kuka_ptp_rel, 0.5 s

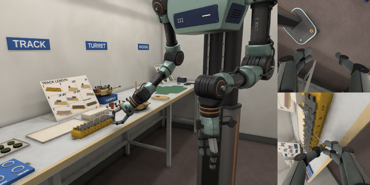R joints -31 10 87 -56 -29 -90, 317 -405 52, 61 -45 -66, -51 41 -75, 0, tips 0 -6 145, 12 9 146, -12 4 145. L joints -13 -1 101 -1 -91 -131, 333 235 103, -4 0 -100, 65 76 -2, 62, tips 0 40 146, 12 -39 147, -12 -39 147. Torso joints 945. Base. Camera 861 568 441, -59 -78 -20, -80 61 -3

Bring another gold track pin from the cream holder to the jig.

R: PTP_REL {A1 0.17, A2 -0.02, A3 -0.41, A4 -0.32, A5 0.15, A6 0.34}
R: SET_thumb({thumb_x 0.0, thumb_y -3.5, thumb_z 1.1})
R: SET_index({index_x 0.0, index_y 1.7, index_z 1.0})
R: SET_middle({middle_x 0.0, middle_y 1.7, middle_z 0.7})
L: PTP_REL {A1 0.05, A2 -0.02, A3 -0.04, A4 -0.03, A5 -0.02, A6 0.00}
L: GRIP(61.3)
